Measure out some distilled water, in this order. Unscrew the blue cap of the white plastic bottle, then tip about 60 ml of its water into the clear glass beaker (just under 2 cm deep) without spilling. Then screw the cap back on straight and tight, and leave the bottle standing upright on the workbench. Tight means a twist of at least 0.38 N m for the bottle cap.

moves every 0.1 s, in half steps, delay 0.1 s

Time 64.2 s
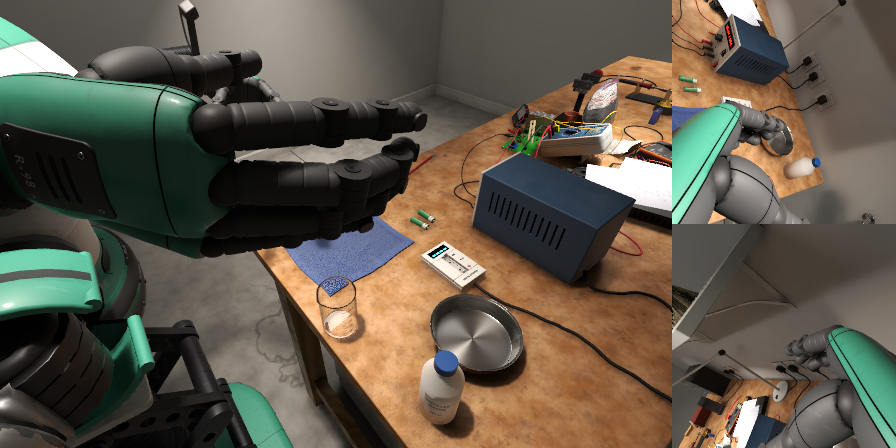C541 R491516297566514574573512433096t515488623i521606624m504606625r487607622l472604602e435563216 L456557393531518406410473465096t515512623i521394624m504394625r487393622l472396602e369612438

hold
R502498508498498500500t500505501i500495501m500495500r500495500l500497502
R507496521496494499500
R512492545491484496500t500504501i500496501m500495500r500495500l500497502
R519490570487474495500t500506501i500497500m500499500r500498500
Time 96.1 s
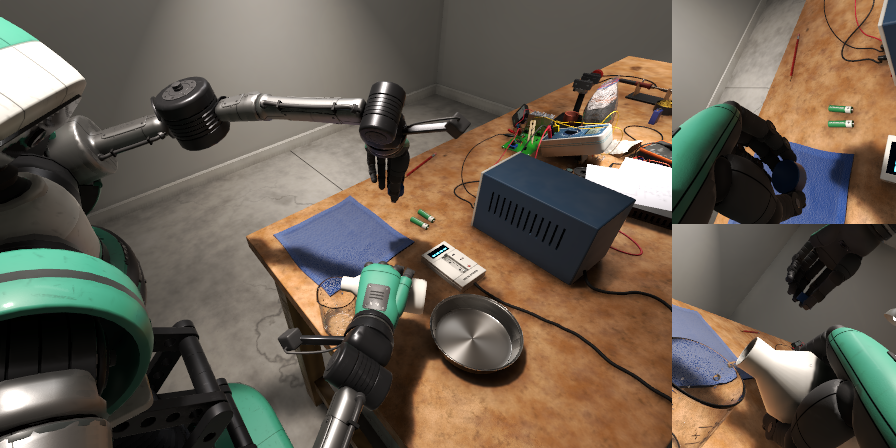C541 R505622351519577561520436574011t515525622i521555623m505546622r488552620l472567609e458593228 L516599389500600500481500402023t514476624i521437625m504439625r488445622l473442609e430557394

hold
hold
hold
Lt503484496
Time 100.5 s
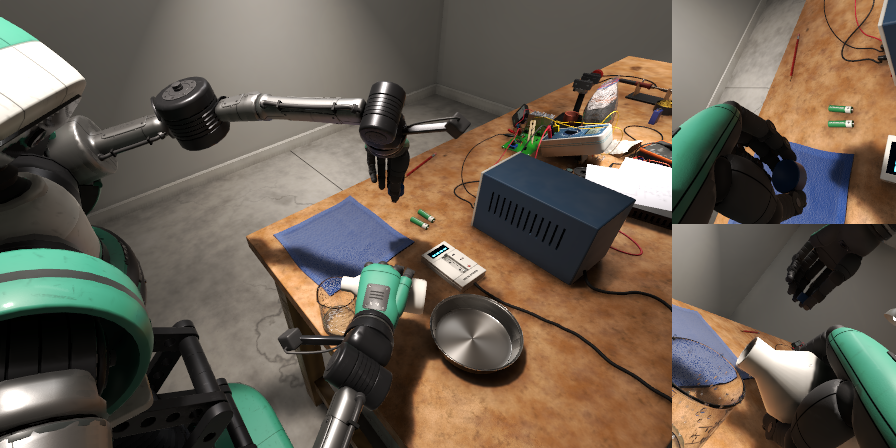C541 R505622351519577561520436574011t515525622i521555623m505546622r488552620l472567609e458593228 L516599389500600500481500402023t515476624i521437625m504439625r488445622l473442609e430557394

hold
hold
hold
hold
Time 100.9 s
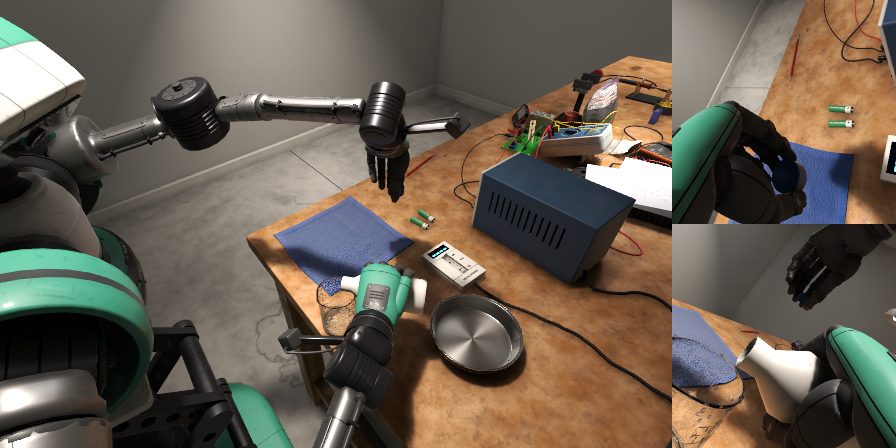C541 R505622351519577561520436574011t515525622i521555623m505546622r488552620l472567609e458593228 L516599389500600500481500402023t515476624i521437625m504439625r488445622l473442609e430557394

hold
hold
hold
hold
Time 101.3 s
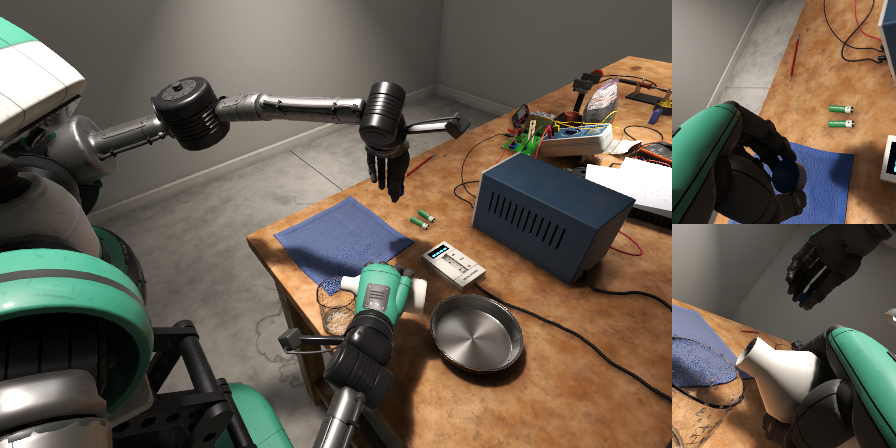C541 R505622351519577561520436574011t515525622i521555623m505546622r488552620l472567609e458593228 L516599389500600500481500402023t515476624i521437625m504439625r488445622l473442609e430557394

hold
hold
hold
hold
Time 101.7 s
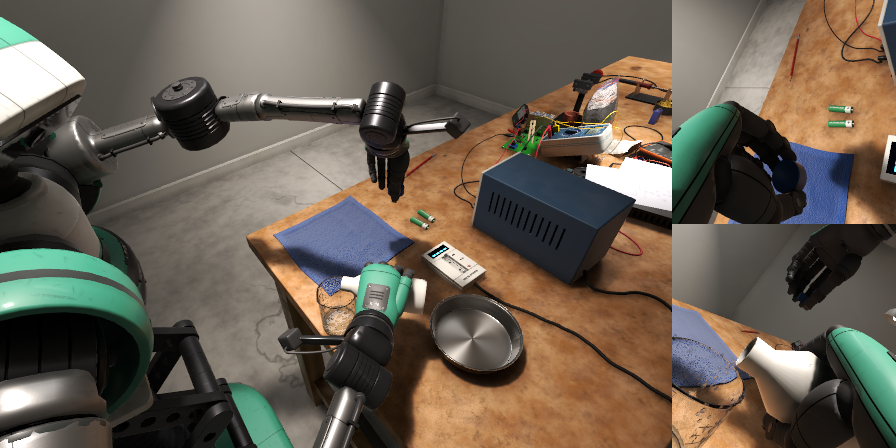C541 R505622351519577561520436574011t515525622i521555623m505546622r488552620l472567609e458593228 L516599389500600500481500402023t515476624i521437625m504439625r488445622l473442609e430557394

hold
hold
hold
hold
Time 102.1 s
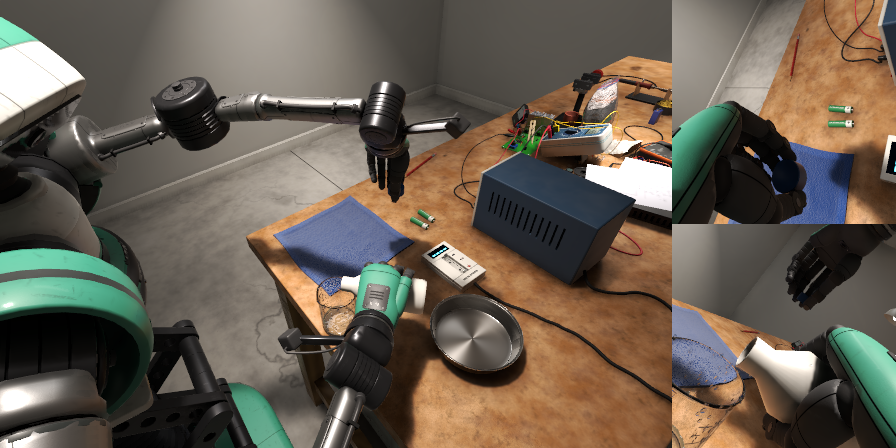C541 R505622351519577561520436574011t515525622i521555623m505546622r488552620l472567609e458593228 L516599389500600500481500402023t515476624i521437625m504439625r488445622l473442609e430557394

hold
hold
hold
hold
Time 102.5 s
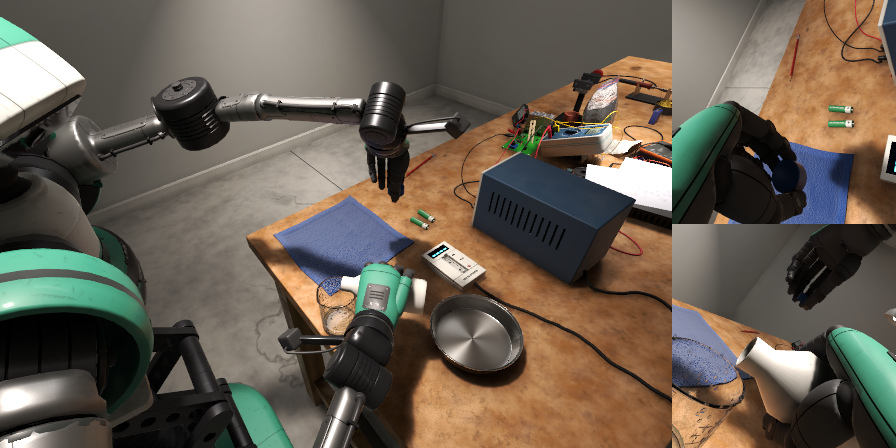C541 R505622351519577561520436574011t515525622i521555623m505546622r488552620l472567609e458593228 L516599389500600500481500402023t515476624i521437625m504439625r488445622l473442609e430557394

hold
hold
hold
hold
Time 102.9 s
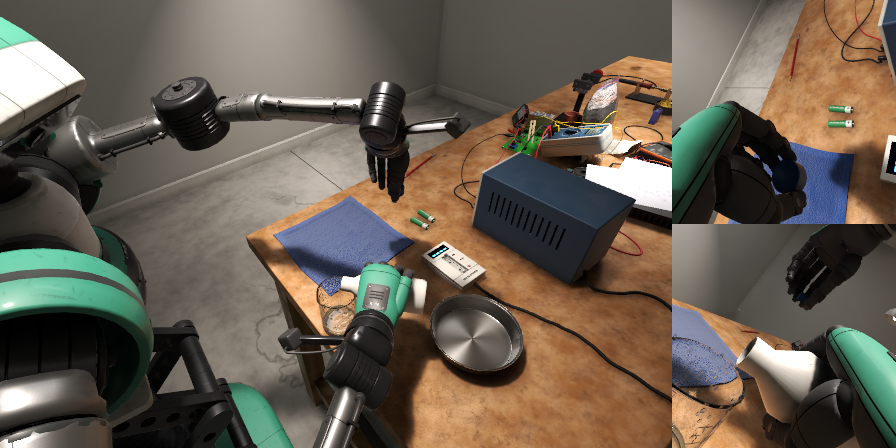C541 R505622351519577561520436574011t515525622i521555623m505546622r488552620l472567609e458593228 L516599389500600500481500402023t515476624i521437625m504439625r488445622l473442609e430557394

hold
hold
hold
hold
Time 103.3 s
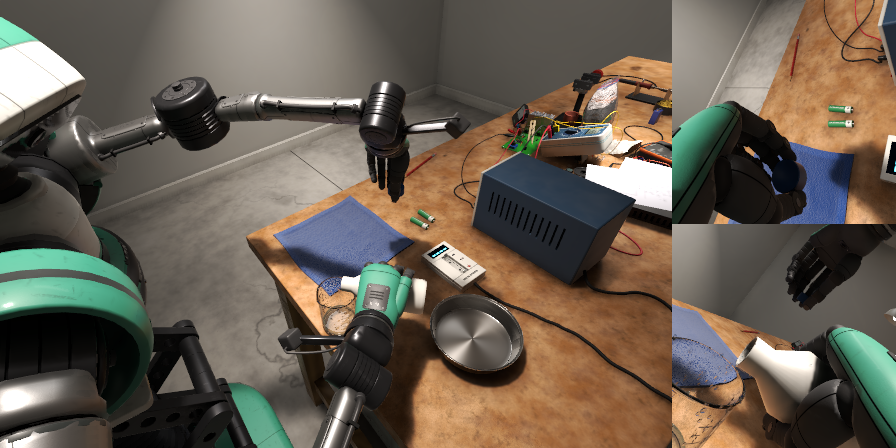C541 R505622351519577561520436574011t515525622i521555623m505546622r488552620l472567609e458593228 L516599389500600500481500402023t515476624i521437625m504439625r488445622l473442609e430557394

hold
hold
Lt503485497
hold
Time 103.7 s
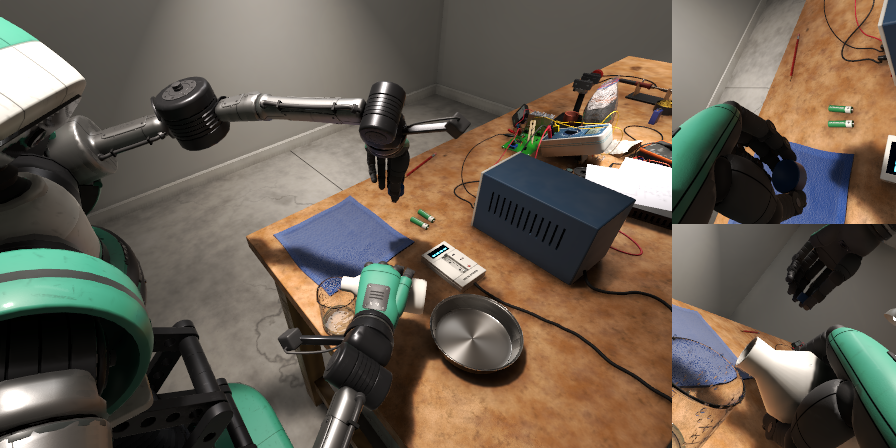C541 R505622351519577561520436574011t515525622i521555623m505546622r488552620l472567609e458593228 L516599389500600500481500402023t515476624i521437625m504439625r488445622l473442609e430557394

hold
hold
hold
hold
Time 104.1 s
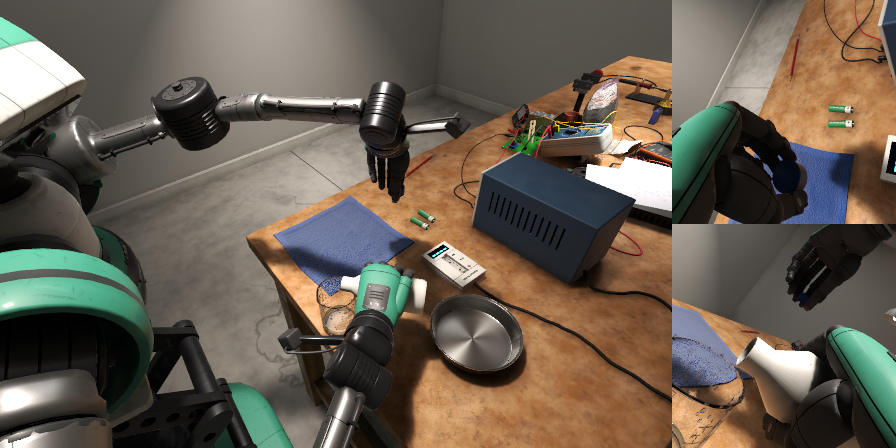C541 R505622351519577561520436574011t515525622i521555623m505546622r488552620l472567609e458593228 L516599389500600500481500402023t516476625i521437625m504440625r488445622l473442609e430557394

hold
hold
hold
hold
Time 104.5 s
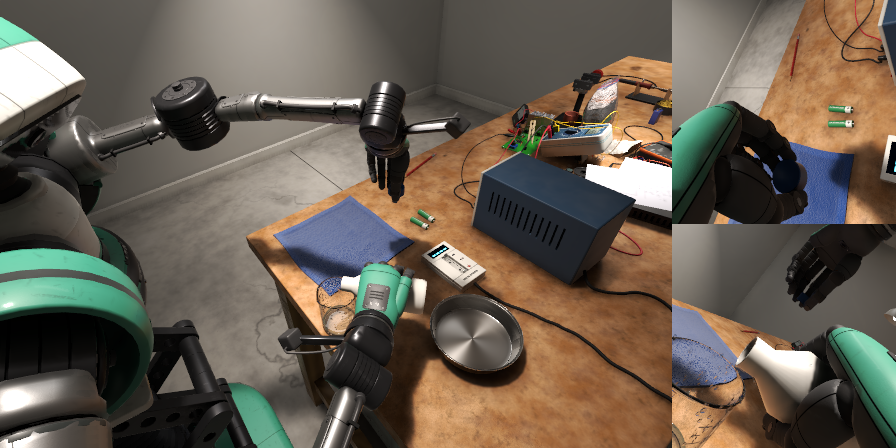C541 R505622351519577561520436574011t515525622i521555623m505546622r488552620l472567609e458593228 L516599389500600500481500402023t516476625i521437625m504440625r488445622l473442609e430557394

hold
hold
Lt501484496m500504499
hold
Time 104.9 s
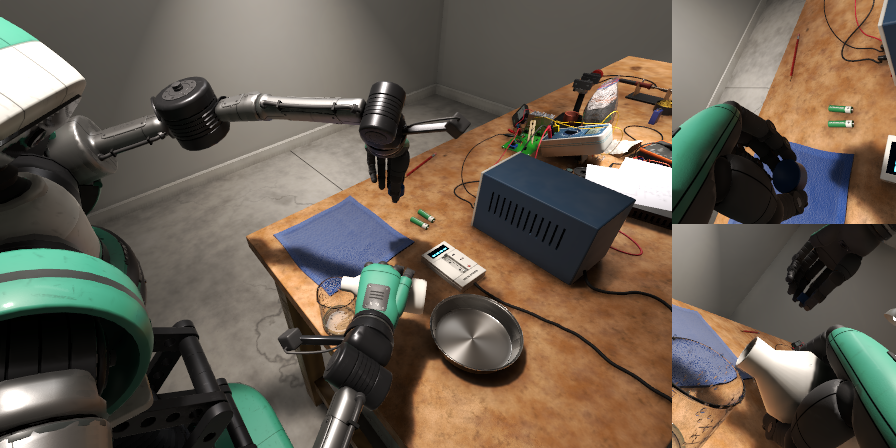C541 R505622351519577561520436574011t515525622i521555623m505546622r488552620l472567609e458593228 L516599389500600500481500402023t516476625i521437625m504440625r488445622l473442609e430557394

hold
hold
hold
hold
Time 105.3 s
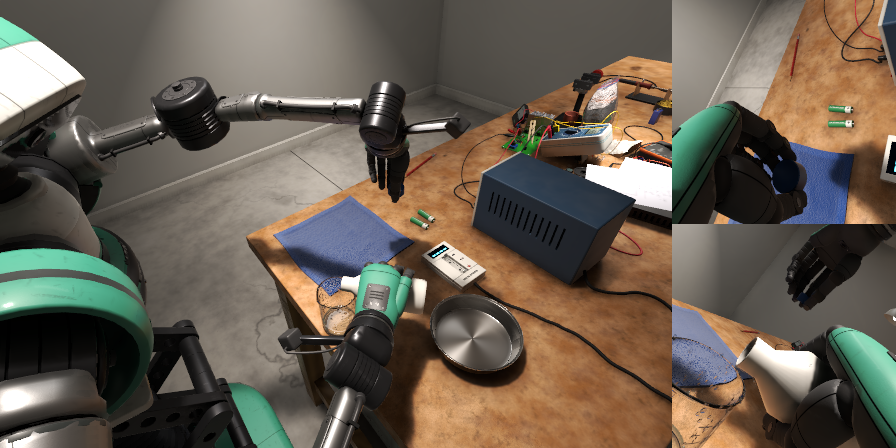C541 R505622351519577561520436574011t515525622i521555623m505546622r488552620l472567609e458593228 L516599389500600500481500402023t515476624i521437625m503439626r488445622l473442609e430557394

hold
hold
hold
hold
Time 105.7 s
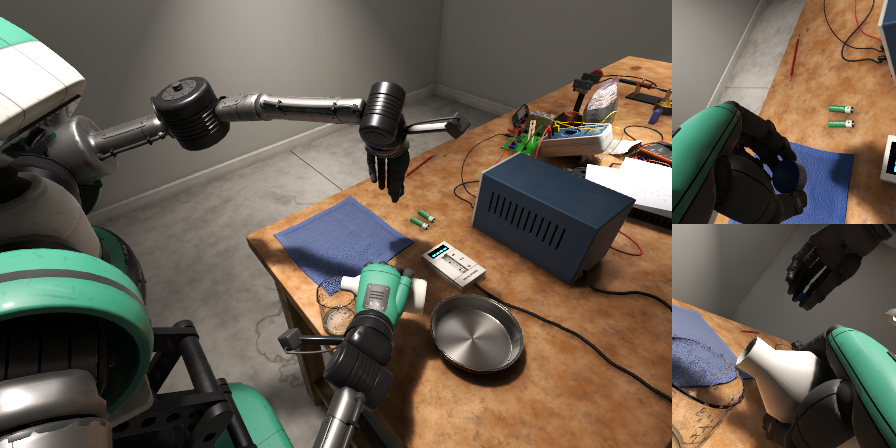C541 R505622351519577561520436574011t515525622i521555623m505546622r488552620l472567609e458593228 L516599389500600500481500402023t515476624i521437625m503439626r488445622l473442609e430557394

hold
hold
hold
hold
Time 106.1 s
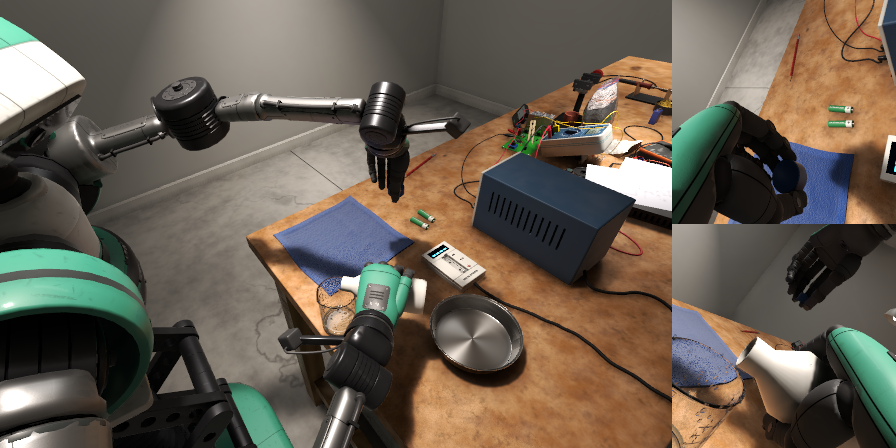C541 R505622351519577561520436574011t515525622i521555623m505546622r488552620l472567609e458593228 L516599389500600500481500402023t515476624i521437625m503439626r488445622l473442609e430557394

hold
hold
Lt500485496
hold
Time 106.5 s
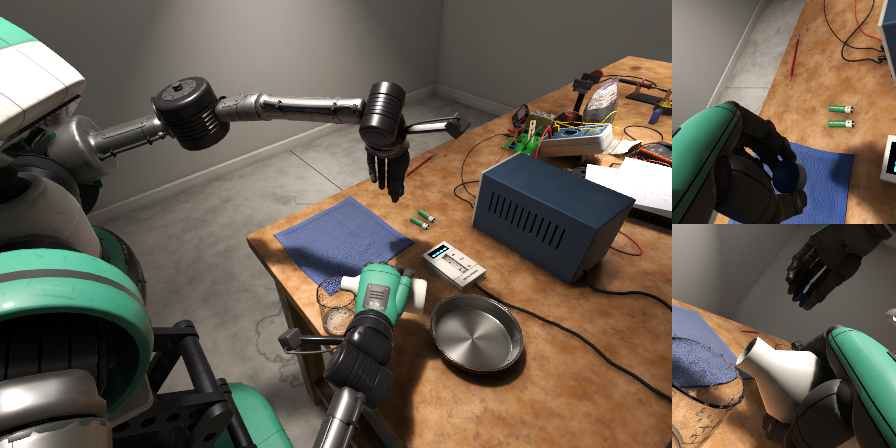C541 R505622351519577561520436574011t515525622i521555623m505546622r488552620l472567609e458593228 L516599389500600500481500402023t515476624i521437625m503439626r488445622l473442609e430557394

hold
hold
hold
hold
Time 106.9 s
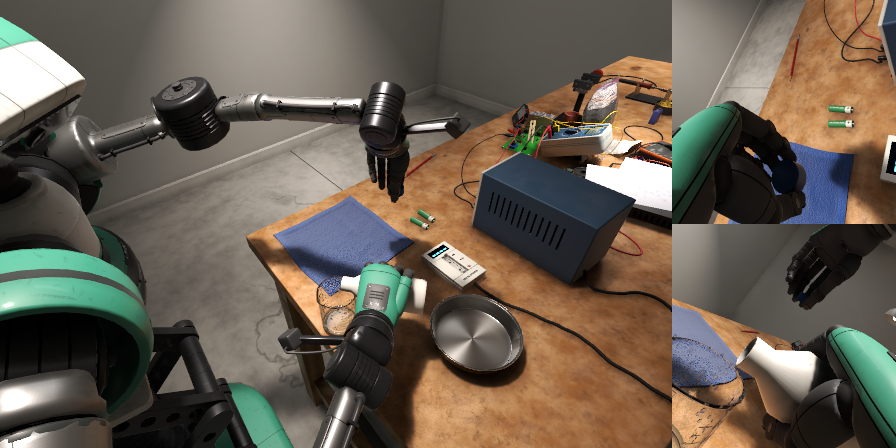C541 R505622351519577561520436574011t515525622i521555623m505546622r488552620l472567609e458593228 L516599389500600500481500402023t514476624i521437625m503439626r488445622l473442609e430557394

R498498500499500496500
R498496500498500492500e496506499 Lt503485497
R498496500498500490500e492514500
R500496500498500490500e490518502
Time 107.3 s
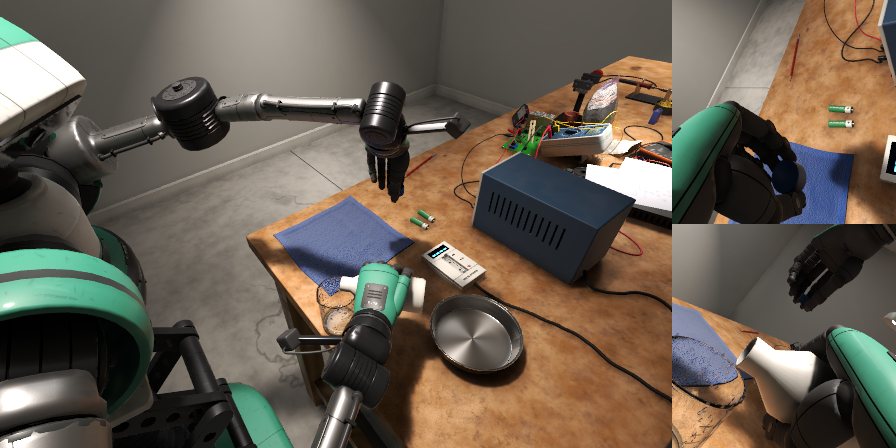C541 R505622351522576561518436574011t515525622i521555623m505546622r488552620l472567609e458592227 L516599389500600500481500402023t515476624i521437625m503439626r488445622l473442609e430557394

R500496500
hold
hold
L500500500
